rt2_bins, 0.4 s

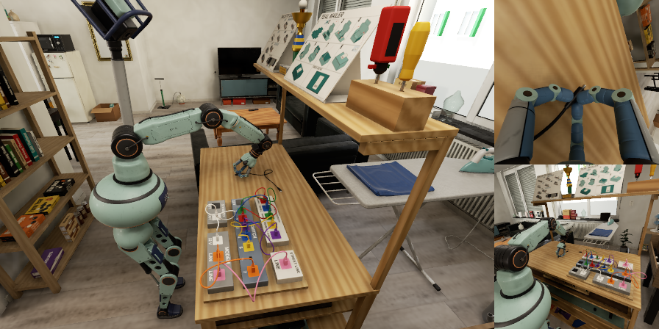R 482 169 848, -60 1 -80, -39 87 30, 8, tips 0 -14 132, 8 4 131, -11 7 132. Base. Camera 358 -978 1580, 13 86 -50, 99 -15 0

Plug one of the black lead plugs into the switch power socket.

0 128 128 130 128 128 128 255 128 128 128 128 128 128 128 127 128 128 128 128
